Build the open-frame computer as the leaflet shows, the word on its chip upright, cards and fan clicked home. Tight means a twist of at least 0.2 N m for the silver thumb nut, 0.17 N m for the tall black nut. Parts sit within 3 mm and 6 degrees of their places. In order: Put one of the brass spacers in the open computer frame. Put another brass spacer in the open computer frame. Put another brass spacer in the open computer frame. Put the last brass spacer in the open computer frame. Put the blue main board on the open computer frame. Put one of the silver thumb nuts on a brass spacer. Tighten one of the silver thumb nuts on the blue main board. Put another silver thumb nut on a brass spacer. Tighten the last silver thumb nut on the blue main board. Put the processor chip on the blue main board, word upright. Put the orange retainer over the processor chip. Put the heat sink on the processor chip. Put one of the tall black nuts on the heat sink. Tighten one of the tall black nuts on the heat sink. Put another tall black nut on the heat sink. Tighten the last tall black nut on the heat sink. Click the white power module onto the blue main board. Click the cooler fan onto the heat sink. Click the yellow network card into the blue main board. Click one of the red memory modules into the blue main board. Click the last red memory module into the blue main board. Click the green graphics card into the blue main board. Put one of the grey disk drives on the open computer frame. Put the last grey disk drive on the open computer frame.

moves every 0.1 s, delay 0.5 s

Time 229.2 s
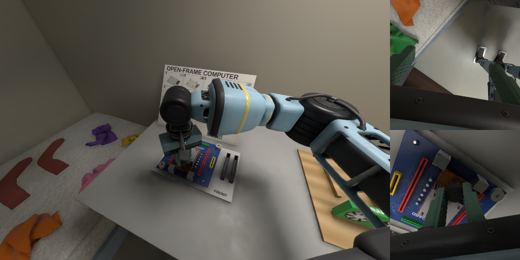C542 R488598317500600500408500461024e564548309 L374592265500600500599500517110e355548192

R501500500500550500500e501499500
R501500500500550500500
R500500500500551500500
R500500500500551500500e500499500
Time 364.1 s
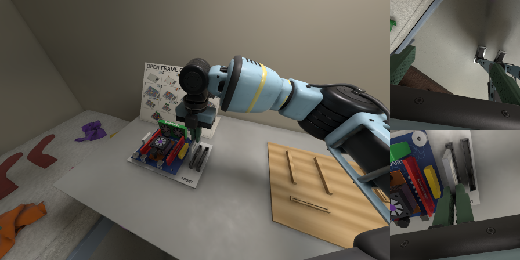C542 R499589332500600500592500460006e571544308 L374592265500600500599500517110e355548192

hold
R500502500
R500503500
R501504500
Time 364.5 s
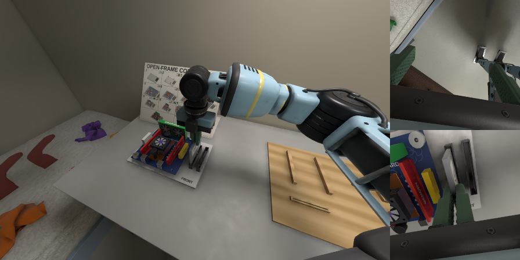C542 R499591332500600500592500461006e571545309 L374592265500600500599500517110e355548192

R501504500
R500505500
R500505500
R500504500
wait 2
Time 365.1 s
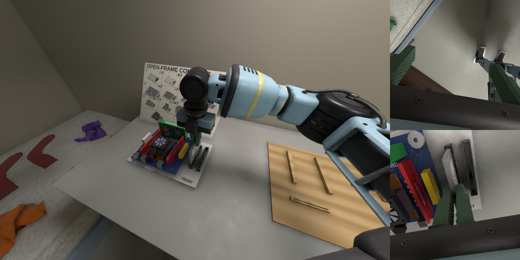C542 R499592332500600500592500461006e571546309 L374593265500600500599500517110e355548192

hold
R500504500
R500508500
R500510500
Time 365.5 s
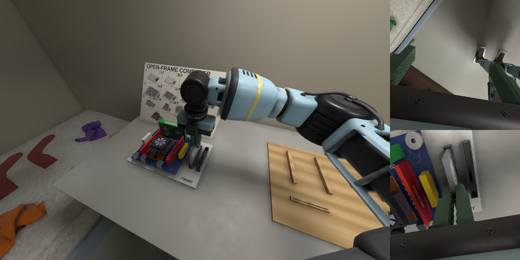C542 R499594332500600500592500461006e571547309 L374593265500600500599500517110e355548192

R500509500
R500507500
R500505500
R500503500
hold
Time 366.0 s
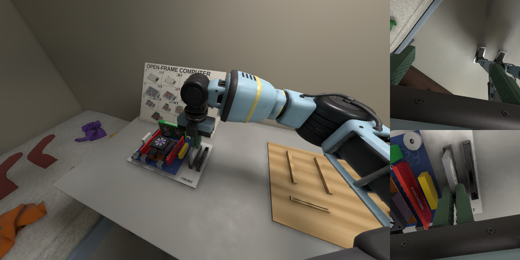C542 R499597332500600500592500461006e571549309 L374593265500600500599500517110e355548192

hold
R500501500500500500510
hold
R500501500
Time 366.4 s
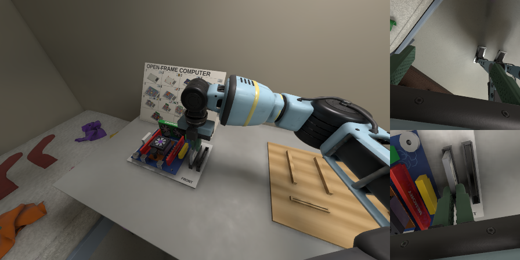C542 R499599332500600500592500461006e571550309 L374593265500600500599500517110e355548192

hold
hold
hold
R500491500
R501482500
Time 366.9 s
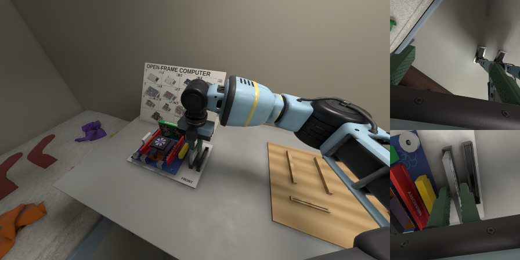C542 R499600332500600500592500461016e571550309 L374593265500600500599500517110e355548192

R509474497e507484499
R519472493e518483497
R534477488e532489494
R546487484e546497489
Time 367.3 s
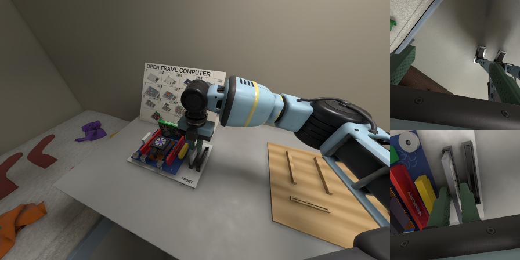C542 R499599332500600500592500461016e571550309 L374593265500600500599500517110e355548192

R553494483e552499484
R554497483
R553500484
R554500484499499500500
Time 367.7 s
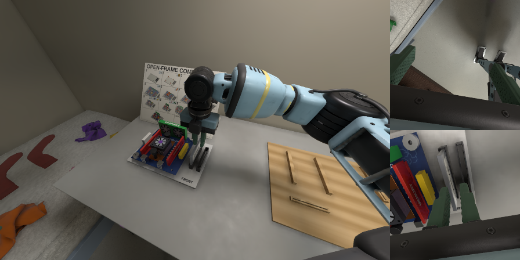C542 R505588330500600500592500461016e580544307 L374593266500600500599500517110e355548192

R554499484
R554499484
R554500485
R554500486
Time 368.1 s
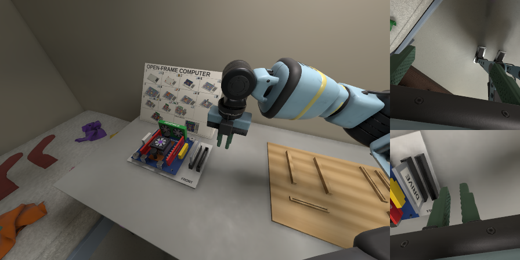C542 R527586322500600501592500461016e602545299 L374593266500600500599500517110e355548192

R554499486
R554498487
R555499487500499499500
R555499487
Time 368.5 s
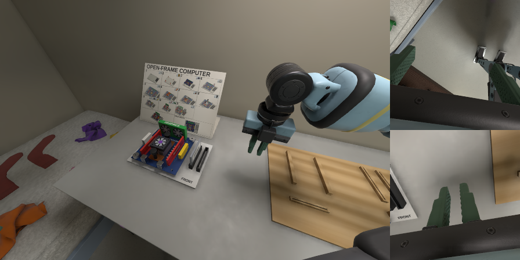C542 R551586315499600500592501462016e622546283 L374593266500600500599500517110e355548192

R555499488
R555499489
R555500489e512500455
R555500489e509502459
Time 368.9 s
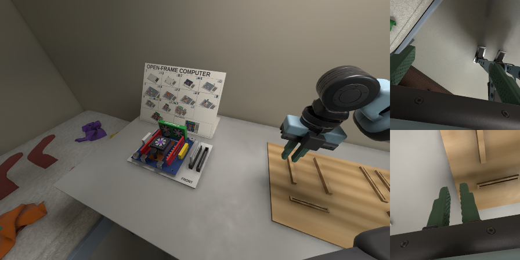C542 R575585309500600500592500462016e637547262 L374593266500600500599500517110e355548192

R554499490e506504463
R554499490
R555499491
R556499491500499500500
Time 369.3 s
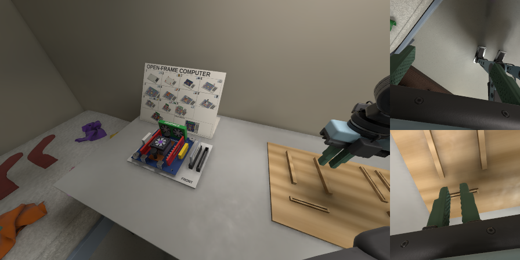C542 R599585303500600500593500462016e644547241 L374593266500600500599500517110e355549192

R555499492
R555499492e500503489
R555499493
R554500493
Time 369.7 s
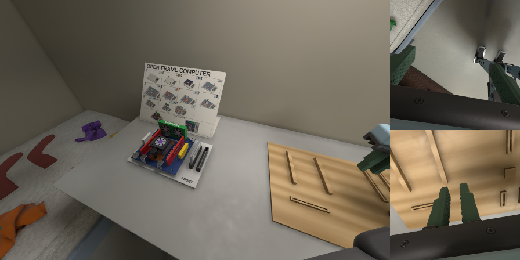C542 R622585298500600500593500462016e645547227 L374593265500600500599500517110e355548192

R554500494
R554500494
R549504496
R542508497e500502510
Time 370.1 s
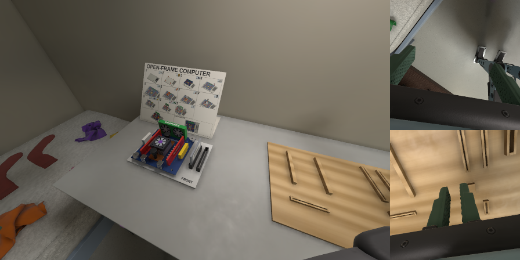C542 R647584295499600500593501463016e645548221 L374593266500600500599500517110e355548192

R532512498500499499500
R522514500
R511514500
R503511501
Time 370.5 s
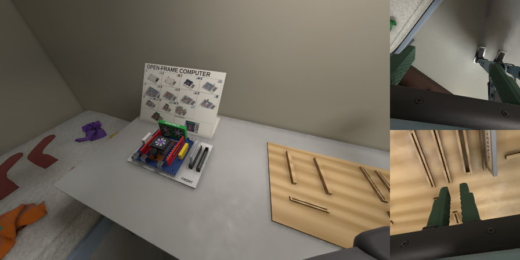C542 R671585291499600500593501463016e645547222 L374593266500600500599500517110e355548192

R500507501
R499504501
hold
hold
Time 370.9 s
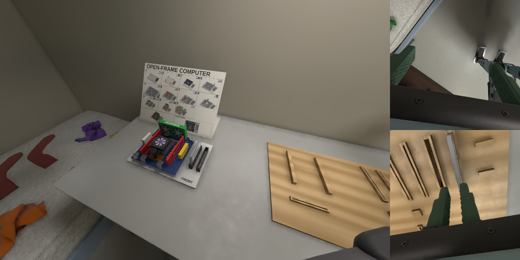C542 R683590290499600500593500464016e645547225 L374593266500600500599500517110e355548192

hold
R502505503
R503510507500501500500
R503513508
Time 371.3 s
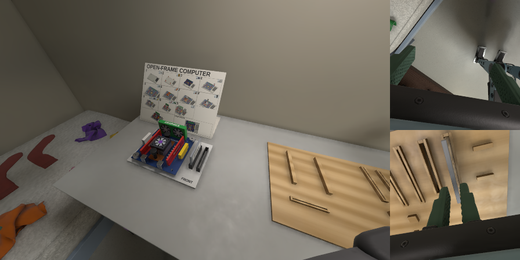C542 R683593290500600500593500464016e645547225 L374593266500600500599500517110e355548192

R502514507
R502512504
R501508503
R501505501
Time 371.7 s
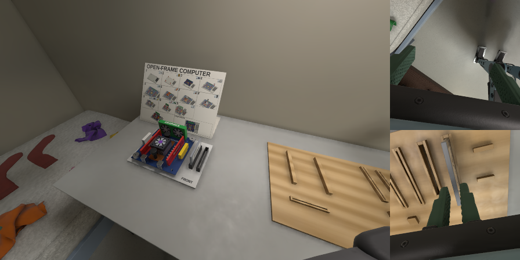C542 R684595292500600500593500463016e645547227 L374593266500600500599500517110e355548192

hold
R500500500
R500499500500500500484
hold
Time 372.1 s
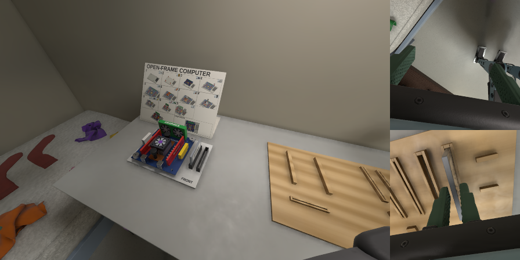C542 R685600294500600500593500463016e645548229 L374593266500600500599500517110e355548192

hold
hold
hold
hold
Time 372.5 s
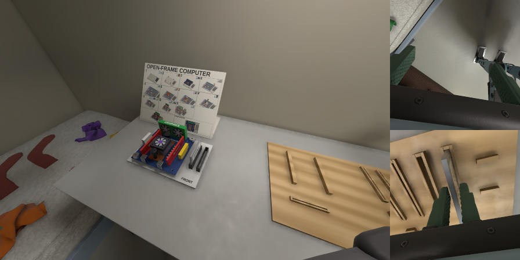C542 R685600294500600500593500463009e645548229 L374593266500600500599500517110e355548192

R499492501
R498483501
R491475500
R481471500
R466476500e500502487
R454484500e500504484
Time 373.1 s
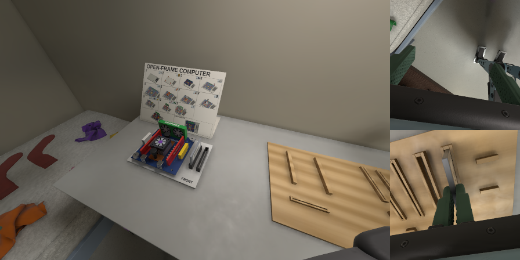C542 R685599294500600500593500463006e645547229 L374593266500600500599500517110e355548192

R448490500
R446494501
R445496502
R445496502500501501500
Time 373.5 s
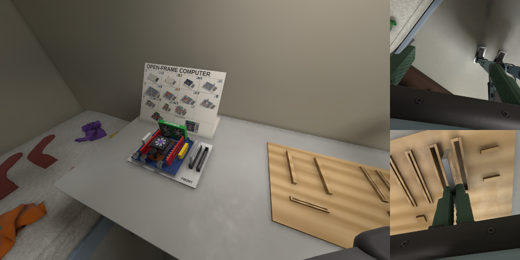C542 R676588294500600500593500463006e645547226 L374593265500600500599500517110e355548192

R446496502e500502503
R445496503e501504508
R445496504e500502514
R445496504
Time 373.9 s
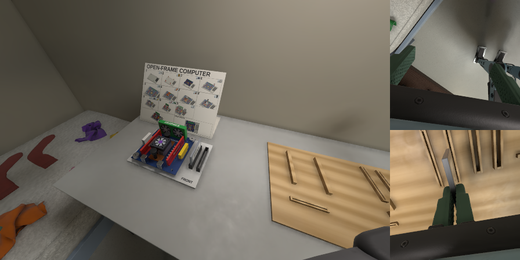C542 R653585295501600500593499463006e645547221 L374593266500600500599500517110e355548192

R445497504
R445495505
R445496506
R445496506
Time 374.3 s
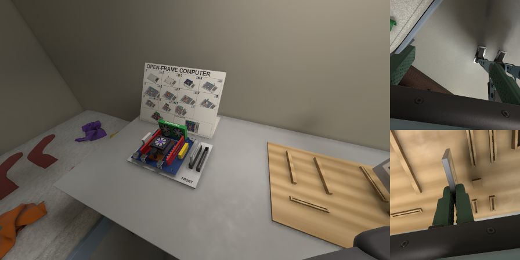C542 R630583296501600500593500462006e645548224 L374593266500600500599500517110e355548192

R446496506
R446496507
R446496508500501500500
R446496508e480494549 Le500500501
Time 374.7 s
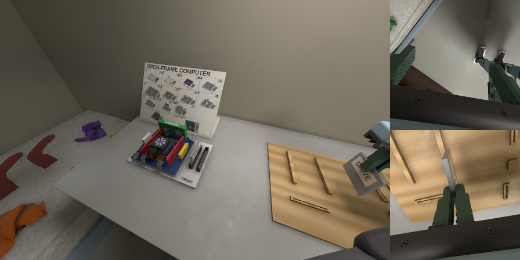C542 R606581298500600500593500462006e644547236 L374592265500600500599500517110e355548192

R447496509e477492548
R447495510e471492549
R447496511e467494547
R447495512e463493545
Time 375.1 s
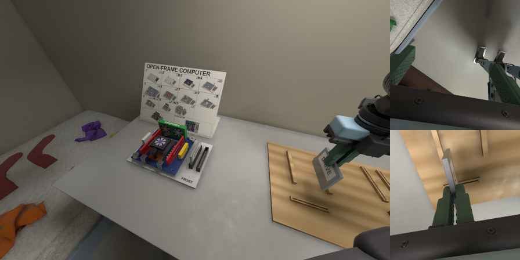C542 R582579302501600500592499462006e639546256 L374592265500600500599500517110e355548192

R448496514e460493541
R448496515
R448495516
R449495518
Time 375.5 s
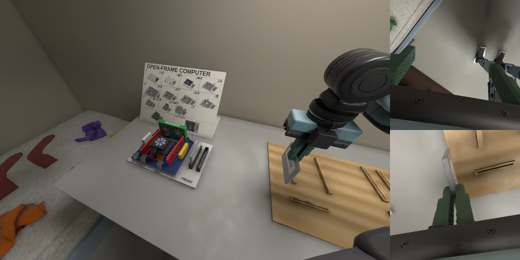C542 R559577306501600500592499461006e627543278 L374593265500600500599500517110e355548192

R450496520
R451497522e454487519 Le500500499
R454501524e457484514
R458507525501501501500e460490511
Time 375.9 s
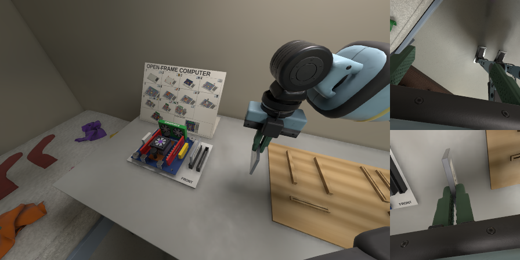C542 R536575313500600500592499461006e607540295 L374592265500600500599500517110e355548192

R470518521e471505509
R484528513e484515506
R494530506e495514503
R499526502500500500500
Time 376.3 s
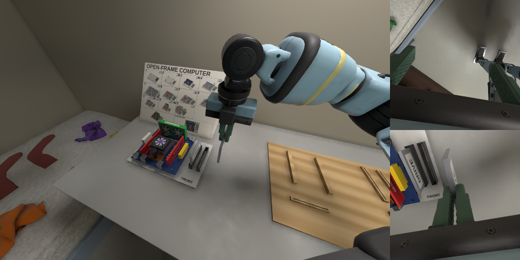C542 R515574323501600500592499461006e587535304 L374593266500600500599500517110e355548192

R501518501
R501514500
R501507500
R501503500
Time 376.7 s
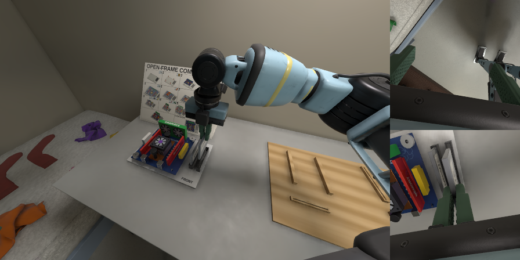C542 R506584329500600500592500461006e578539307 L374593265500600500599500517110e355548192

R500501500
hold
hold
hold
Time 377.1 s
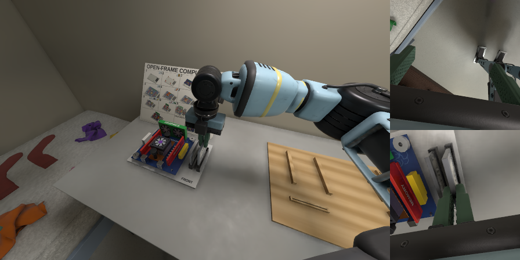C542 R506591329500600500592500461006e579542307 L374593266500600500599500517110e355549192

R500502500
R500503500
R500504499
R500504500
R500505500
